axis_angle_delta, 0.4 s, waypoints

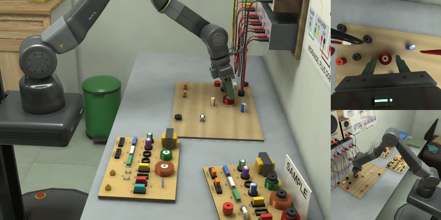R 702 156 53, 29 7 -95, 24 -97 0, 57. Base. Camera 565 -1333 735, -6 89 -46, 100 7 1

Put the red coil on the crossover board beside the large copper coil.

position: 0.0 0.3 -2.7; rotation: -0.31 -0.37 -0.88 0.1
base: 0.0 0.0 0.0
